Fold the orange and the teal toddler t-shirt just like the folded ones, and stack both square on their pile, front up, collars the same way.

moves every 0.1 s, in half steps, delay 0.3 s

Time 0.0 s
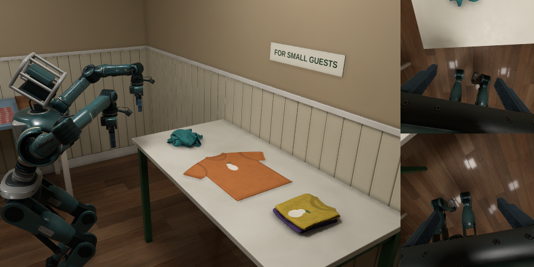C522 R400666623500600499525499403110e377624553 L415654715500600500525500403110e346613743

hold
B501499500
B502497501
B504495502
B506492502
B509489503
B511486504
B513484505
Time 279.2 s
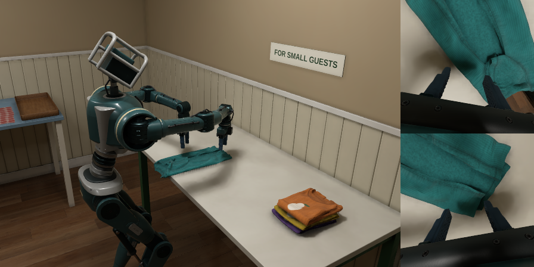C522 R532705691497600503540498591063e505640621 L480702695503600496469497405063e422644746

R504504498502532504500 L549502535498532496500
R502504497502530504495 L551502532498530496496
R500504497502528504500 L559504530498530496500
R500502500502524504496 L568504529499532494495
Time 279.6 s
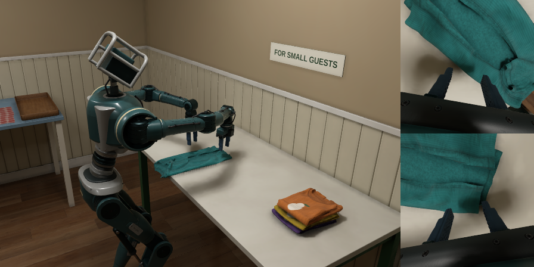C522 R534705690496600506562498579055e507640618 L491702704504600493448496415055e424643746

R498506499502522504500 L573510528499532494500
R498508499502520504495 L573516525497532493496
R498510499502520504500 L565522522497532493500
R500514500502520504500 L553526519499530494500
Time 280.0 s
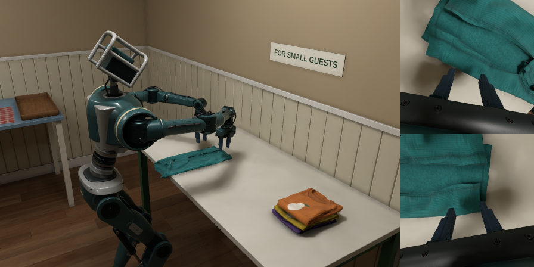C522 R534706690494599509577498564046e508640616 L504702710505599491429497429046e430643741

R502524501500514503500 L533534512501520496500
R503532502 L515536506500510497500
R502524504500502500500 L505524504
L503508500501500498500
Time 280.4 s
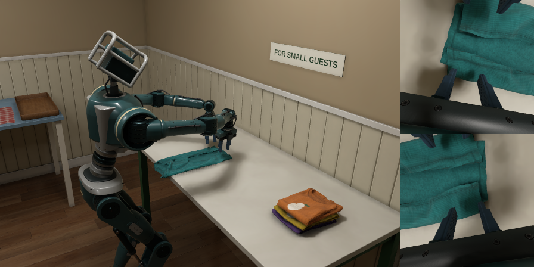C522 R533709689493599512585500552041e508642615 L517707715506599488415499447042e439646731

L501500498
hold
hold
R500504500 L500504500
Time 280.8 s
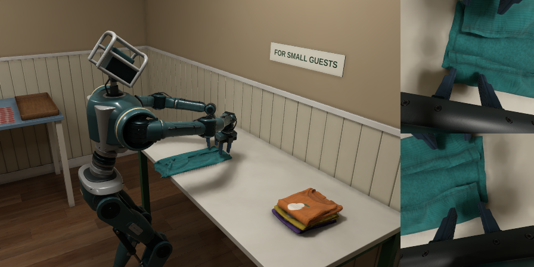C522 R534713690493599512586500551041e507645616 L519712716507599488414500449042e440649729

R500510500 L500510500
R498518499 L500518497
R498522499 L500520497
R499522502 L501520498
R499520502 L501522498
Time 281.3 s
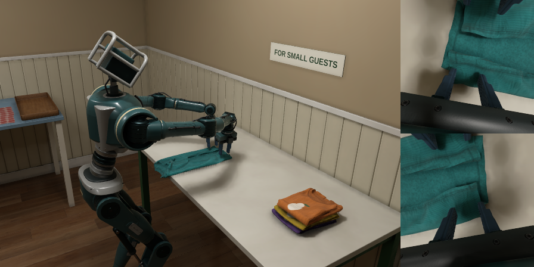C522 R534713690493599512586500551041e507645616 L519713716507599488414500449042e440650728

R500518500 L498518499
R500514500 L500512500500500500497
L500508500500500500496
R500506500 L500508500500500500490
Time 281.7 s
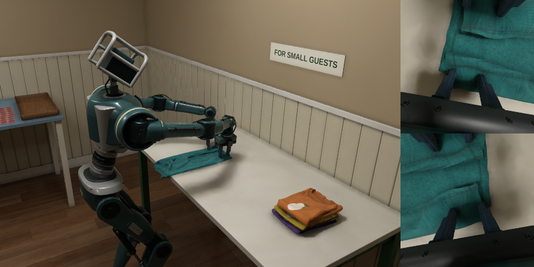C522 R533718690493599512586500551041e507648617 L519717715507599488414500449042e441652727

L499508502500500500503
hold
hold
hold
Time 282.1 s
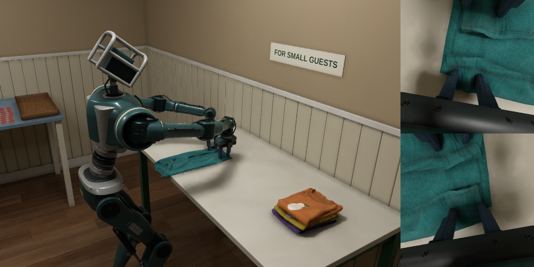C522 R534719690493599512586500551041e506648617 L519718715508599488414500449031e441652727

hold
hold
R498506499500500500492 L496508499499500502493
R497506498500500500490 L494508498499500502490
R495506496
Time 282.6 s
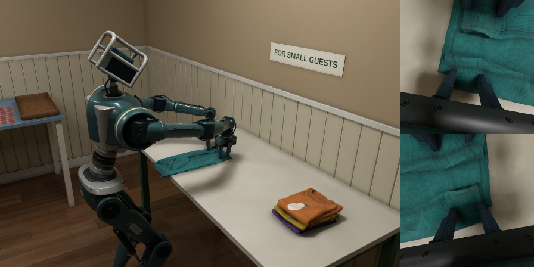C522 R534719690493599512586500551041e506648617 L519718715508599488414500449041e441652727

R495506496500500500490 L496508499502500501492
R495506496 L494508498
R497506498499500502497 L494508498500500500496
R497506498 L494508498
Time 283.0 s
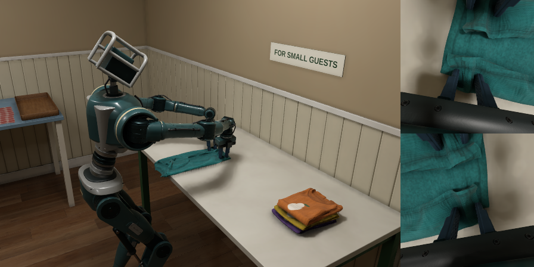C522 R533719690494599512586499551031e507648616 L518718715507599487414500449031e440653727

R495506496500500500493e505496494 L494508498499500502494
R494506495e506494492 L492508497e497496508
R495506496499500502496 L494508498500500500496
R495506496 L494508498
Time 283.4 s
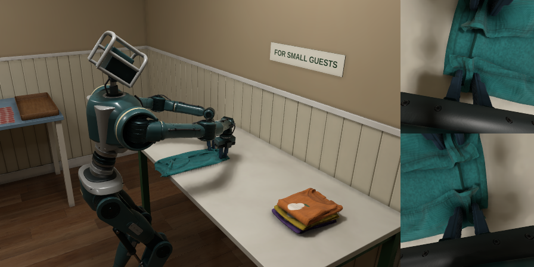C522 R532719689493599512586500551016e507648615 L517718714508599488414500449015e439653729

R495506496500500500497 L494508498499500502496
R494506495 L492508497500500503500
L494508495
R495506496 L494508495
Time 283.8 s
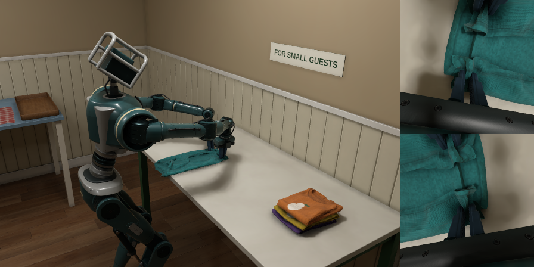C522 R531719689493599512586500551005e508647614 L516718714508599488414501449007e439652730

R494506495 L494508498
L496508499499500502490
hold
hold
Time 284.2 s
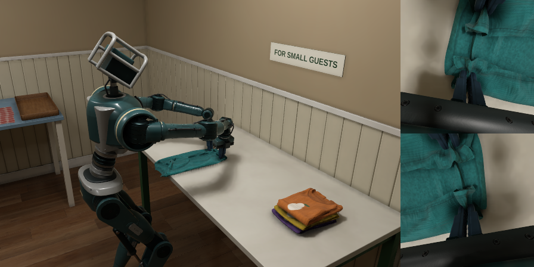C522 R530719688494599512586499551005e509647613 L515718713507599488414500449006e438652731

R498494499 L496496499500500500500
R495482496 L494484498
R492466494 L492468497
R489456492501500498500 L489456492501500498500
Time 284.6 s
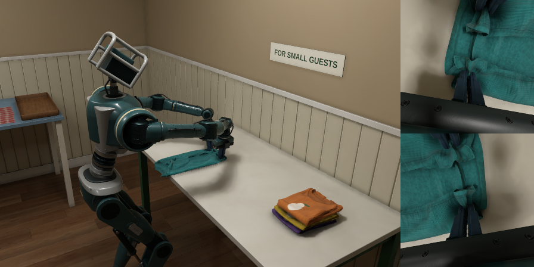C522 R530719688494599512586499551004e509647612 L515718713507599488414500449004e438652731

R484454491502500497500 L484452491502500497500
R483458490504500495500 L483456490504500495500
R479460488504498495500e511468471 L479460488504500495500
R476462485502498497500 L478464486502500494500e478480524
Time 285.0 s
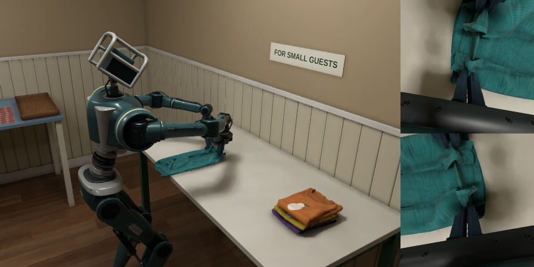C522 R528711686494599513586498551004e511643609 L513710711508599489414501449004e436649734

R479470488501500496500 L479470488e482480519
R484478491 L483480490501500498500
R490492493 L489492495
hold
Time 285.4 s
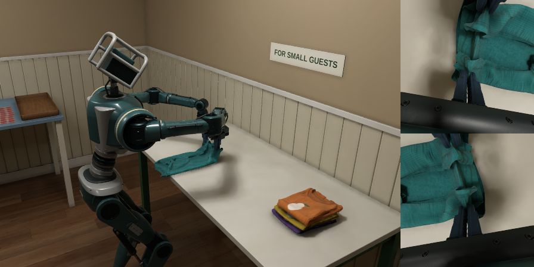C522 R523704684497599515586495551004e513637603 L509703709512599491414506449004e432645739

hold
hold
hold
hold
L503502500
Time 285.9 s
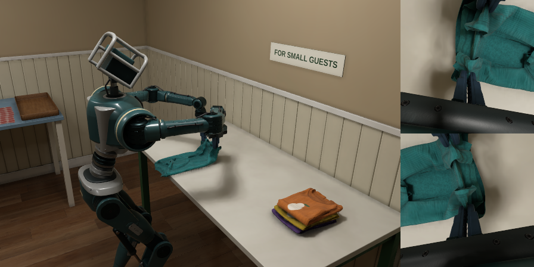C522 R521701683499599515586494551004e513634601 L506700708513599491414506449004e430643741

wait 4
B497500500
B488500500
R498498499501500498500 B474500500
B460500500
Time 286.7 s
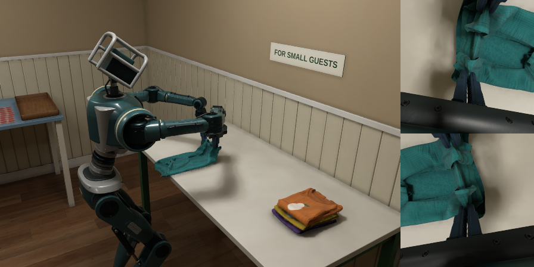C522 R521701683499599515586494551004e513635601 L507700708513599491414506449004e430643741

B450499500
B443499500
B440500500
B439500500
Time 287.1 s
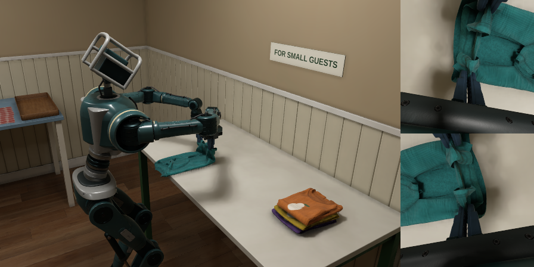C522 R513701677499599515586493551004e505634595 L498700703512599491414506449004e421643735

B443500500
B449499500
B459499499
B470500500
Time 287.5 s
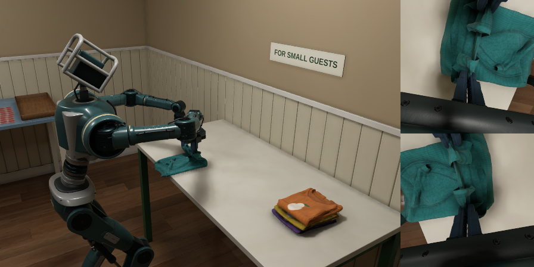C522 R490701664499599515586493551004e482634582 L475700689513599491414507449004e399643722

R502502501 B484500500
hold
hold
hold
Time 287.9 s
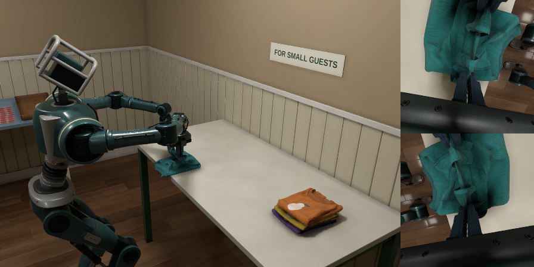C522 R473701654499599516586492551004e466634572 L459700679513599491414507449004e383643712

hold
hold
hold
R498506496501500498500 L496506499501500498500
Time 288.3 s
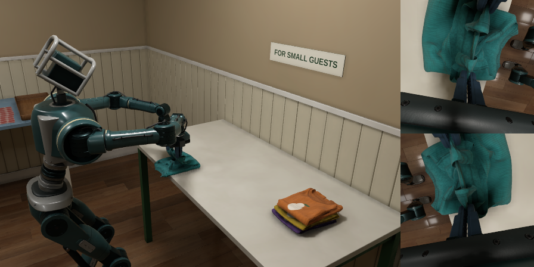C522 R473701654499599515586493551004e465634571 L458700679513599491414506449004e382643712

R495512494 L490512497502500497500
R491518491502500497500 L488518496504500495500
R490524490504500495500 L485522497504500495500
R490526490504500495500 L486526495502502494500
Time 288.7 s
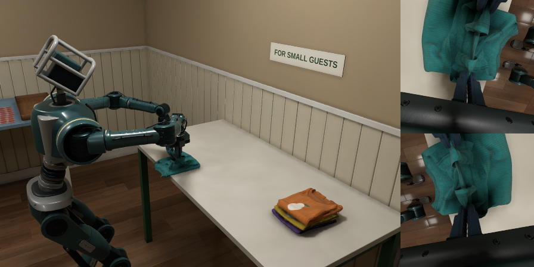C522 R473701653500599516586492551004e465635571 L458701679513599492414507449004e382643712

R491526491504500495500 L489526495502502494500
R490528493504500495500 L491526496505500494500
R492528494504500495500 L491526496505500494500
R494522495502500494500 L494524495504500495500
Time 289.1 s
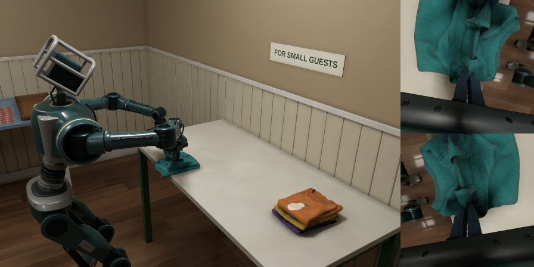C522 R471706651503598518585489551004e466636568 L455705678517598494414511450004e379645714

R497516498 L495518496502500497500
R497510500501500498500 L498508499
hold
R500500500
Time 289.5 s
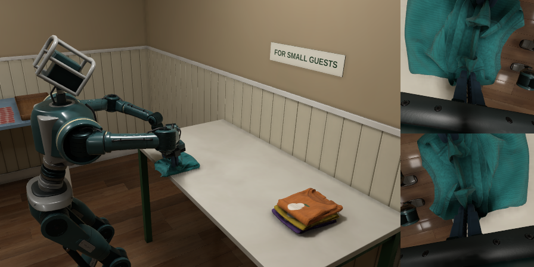C522 R469712650507598520585484550004e466639566 L453711677521598496415516450004e377648715

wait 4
R503500500
hold
hold
hold
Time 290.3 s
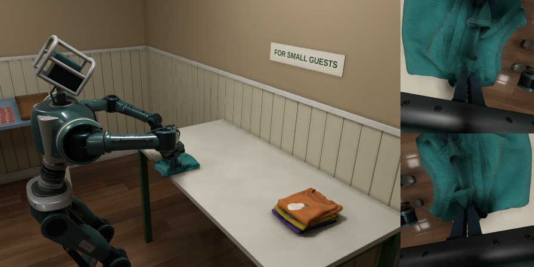C522 R469713650507598521585483550004e466639566 L453712677522598497415517450004e376648715

hold
R500500500501500498505 L500502500501500498510
R500500500501500498522 L500502500501500498522
R502500501501500498500 L500502503501500498500
R502500501501500498526 L502500501501500498529
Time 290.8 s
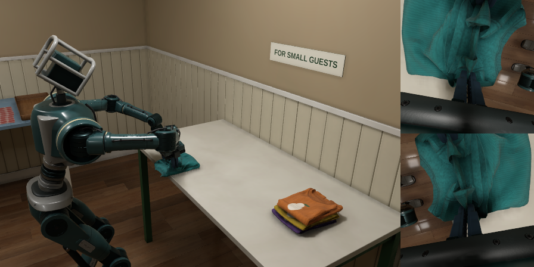C522 R469713650507598521585483550005e466639566 L453712677522598497415517450004e376648715

R502502501501500498500 L502500501501500498500
R502502501502500497518 L502500501501500496520
hold
L500502500501500498500
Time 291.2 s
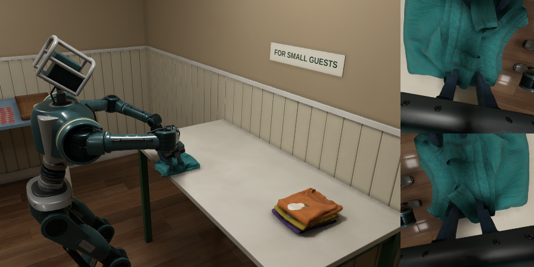C522 R469713650509597522584481550039e466639566 L453712677523597498415519450037e376649715

hold
hold
hold
R494500495 L495500496
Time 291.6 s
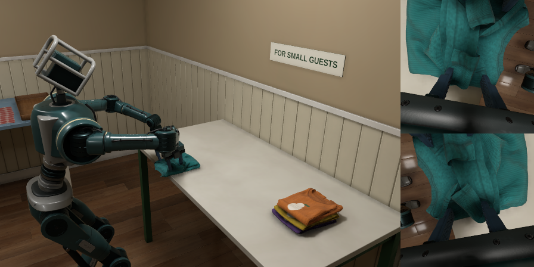C522 R469713650510597523584480550053e466640565 L453712677525597499416521450053e376649716

R487502493 L487502493
R481504489e501494496 L480504490
R476504485 L475504487
R476502485 L474502484
R474502484 L474502484
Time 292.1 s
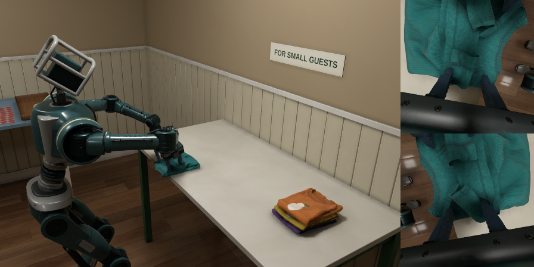C522 R468713650510597523584480550053e466639565 L452713676525597499416521451053e375649716

R474502484498500499500 L474500484
R476500485 L476500485
R479500488 L479500488
R484500491 L484502491
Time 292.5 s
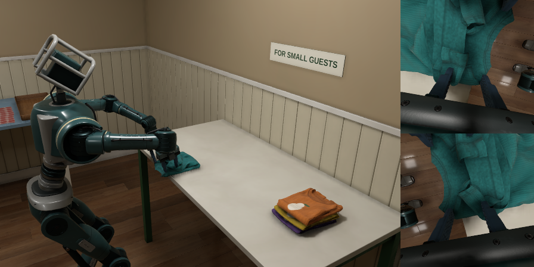C522 R463714646510597523584480550053e466639562 L447713673525597499416521450053e373649717

R492502494
L497500500
R500500500
hold
